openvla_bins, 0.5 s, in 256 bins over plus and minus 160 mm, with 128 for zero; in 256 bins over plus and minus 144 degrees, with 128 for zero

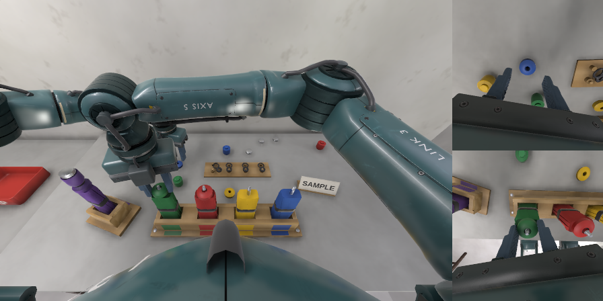R -149 84 365, 0 71 70, 97 -18 18, 34. L -189 18 605, 0 71 71, 97 18 -18, 56. Base. Head 0 45. Camera 500, 0 -71 -71

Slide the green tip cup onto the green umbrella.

128 132 131 128 128 128 1 128 128 128 128 128 128 129 128 128 128 128 128
